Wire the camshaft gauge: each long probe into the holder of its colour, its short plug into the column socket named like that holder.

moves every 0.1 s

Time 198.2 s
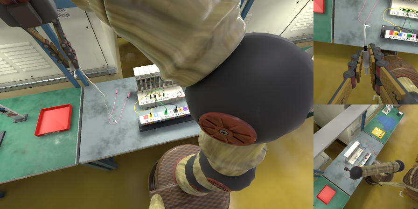C558 R438563327497600508592500540012e526525271

hold
hold
R499498488503500502500
R496500477505501503500
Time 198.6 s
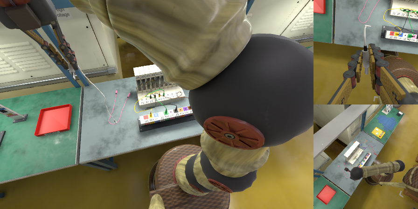C558 R437563324496599510592500540012e527525269

R494503467507501503500
R494509467506502503500
R495516476504502503500
R498520487501502502500
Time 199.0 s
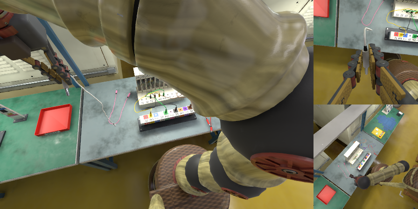C558 R435567315493598518593500538012e534524264

R500518496499503501500
R501513499498504501500
R502507498497505501500
R503505497495506500500
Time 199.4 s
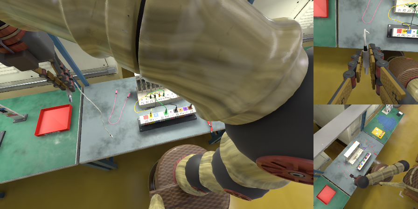C558 R434574313493599515595502532012e535524263

R502504497493508500500
R500505498492509499500
R499505499492511500500
R498505499492512500500
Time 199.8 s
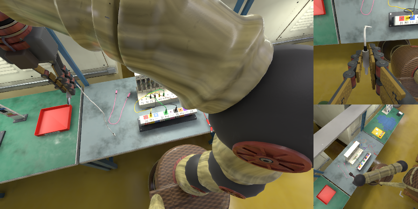C558 R434576313495600505598504518012e532524265

R499504498494512500500
R500504498496511500500
R500507498497510501500
R500511499498510501500
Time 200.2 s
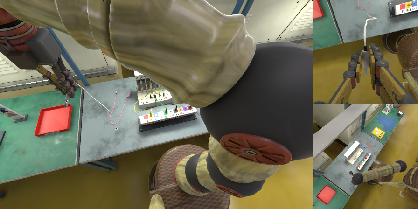C558 R433579313495600500600505502012e530525267

R502518502500510501500
R504524504501510500500
R508531506502511500500
R512535508503512500500
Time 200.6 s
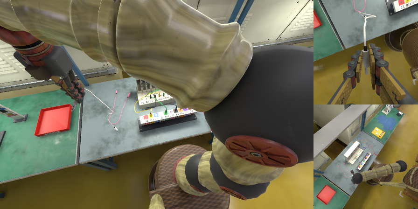C558 R434591315495600502599505487012e531525266

R518539512505512500500
R523541514506512499500
R530542519507512498500
R536542522508512497500
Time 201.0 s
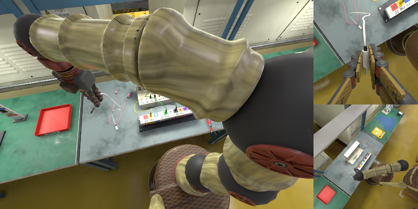C558 R444608322498599510596505471012e536526265

R541541526510512496500
R544540527511511494500
R545538528513511493500
R546538529514511492500
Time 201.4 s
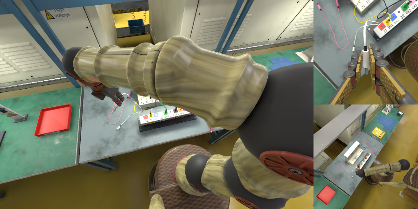C558 R460625333508597525590504457012e539527263

R546536531515510492500
R547534533515509491500
R548532534516508490500
R549531534517507488500
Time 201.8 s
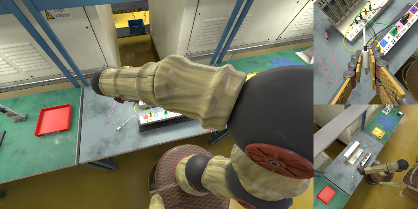C558 R479640347524588542584503447012e538529264

R549531533517506487500
R550531530518505486500
R549534517521504485500
R545538500523503483500
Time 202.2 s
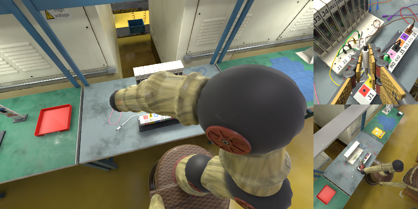C558 R499654356543568559581501441012e531534269

R536541483526501480500
R526543476527499479500
R516546483526496481500
R509547494522495485500
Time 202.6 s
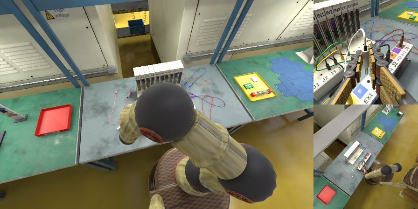C558 R508672350554530579582500443012e508551278

R505539500517496489500
R503527500512496493500
R502512499506497497500
hold
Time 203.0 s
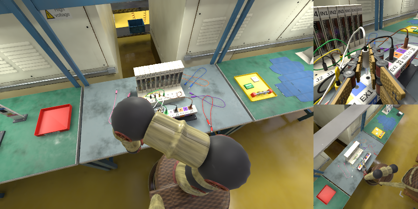C558 R509682350553513584585500447012e491571284

Re509504495
hold
R501499500
Re504504499
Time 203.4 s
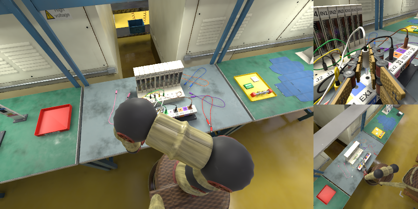C558 R509682350553513584585500447012e492571283

hold
hold
hold
R502502498501500499500
R503505498
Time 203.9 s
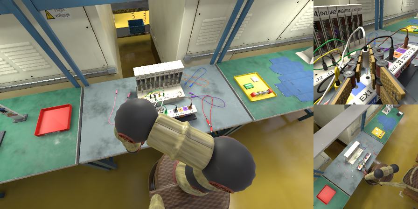C558 R509683350553513584585500447012e492572283

R503506498
R502504499
R501505499
R501507500
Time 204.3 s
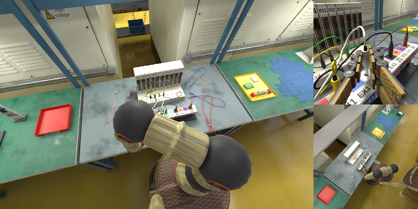C558 R509686350553512584585500447012e490575284

R501508500
R502507499
R501507499
R502508500
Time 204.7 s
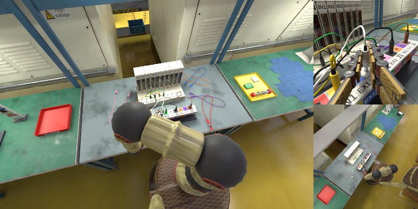C558 R509688350553511584585500447012e488578285

R502509500
R502509500
R502511500
R502511500
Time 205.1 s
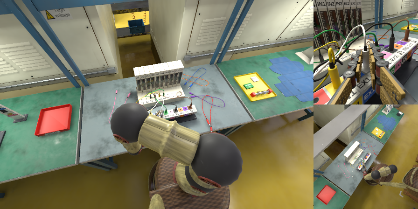C558 R509692350553510584585500447012e486581286

Re500508499
hold
hold
R502502500
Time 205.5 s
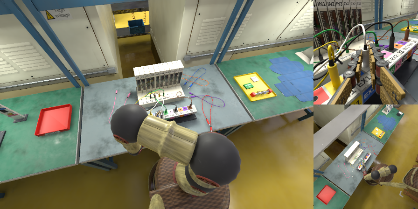C558 R509692351553509584585500447012e486583287

R502498500
R502497500
hold
hold
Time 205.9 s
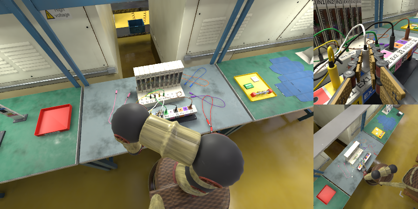C558 R509692350553512584585500447012e487581285

R501498499500500500511
hold
hold
hold
hold
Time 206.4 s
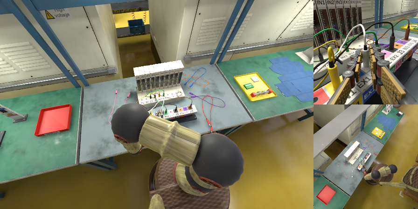C558 R509692350553511584585499447017e487581285

hold
hold
hold
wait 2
R500496496
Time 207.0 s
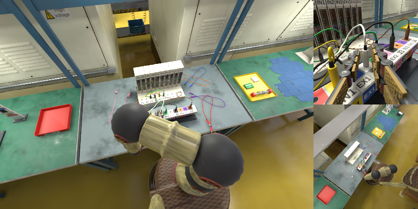C558 R509692350553512584585499447023e487581285

R496492491
R494482488
R493471487
R494466488497503503516
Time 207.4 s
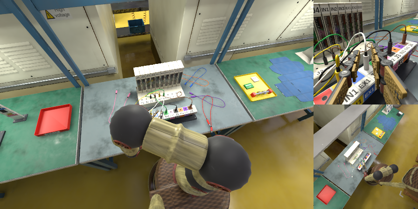C558 R507684345553512584585499447023e489575281

R493467489491506507500
R489470489484509511500
R482471487480511515500
R475476486478512517500
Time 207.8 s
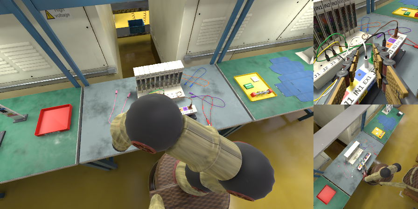C558 R501672341558539572578500437033e503555275

R468484487478511519500
R465496490477509520500
R464505495477507521500
R466513500478505522500
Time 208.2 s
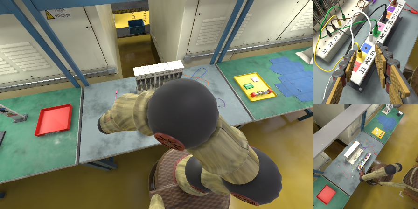C558 R487672337549573547570499429039e514544274

R469519505478504523500
R474520508479503523500e509498515
R479516510481502522500e508499516
R484510508485501518500e507499513
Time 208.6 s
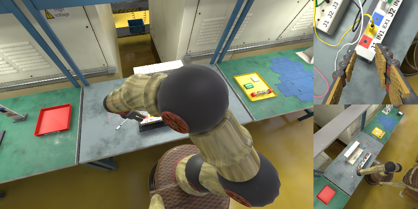C558 R476679340526594522567499426039e518542278

R487502504489500514500
R492500500494500509500
R496498499
R500499499499500501500
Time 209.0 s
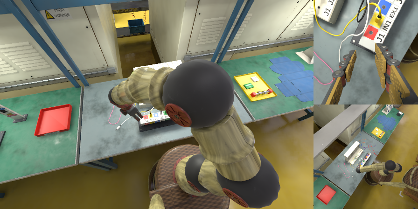C558 R473680340516598515567500426039e520541280

hold
hold
hold
hold
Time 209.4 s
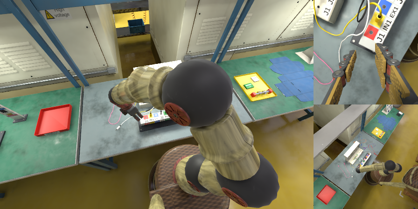C558 R473680340516598514567500426039e520541281

R489505500496500502500
R475514501492499504500
R462527504489499506500
R455537504488498507500
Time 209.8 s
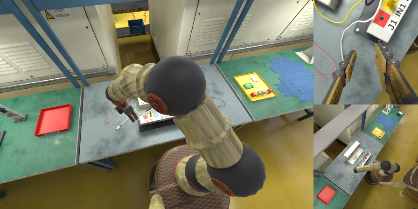C558 R463686341512599505568496427039e513545288

R452541503488498509500
R452539503488497510500
R455535502489497510500
R460531502490496510500
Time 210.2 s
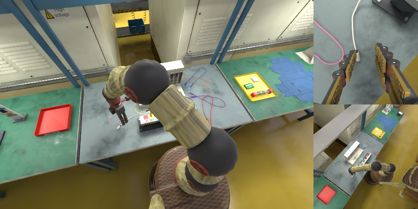C558 R442704342500599487572491431039e499558301

R472526500492496508500
R485520499494497506500
R495510499
R499502499499499502500
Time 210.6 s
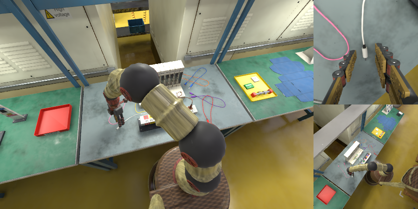C558 R436711342494598479575490434039e494566308

hold
hold
hold
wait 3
R501498500
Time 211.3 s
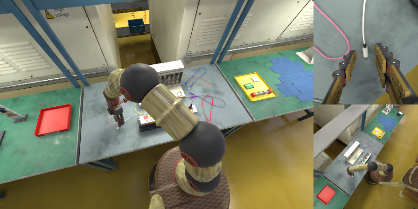C558 R436711342494598479575491435039e493566308

hold
hold
hold
R500507498500498500482
R499515497500496500500
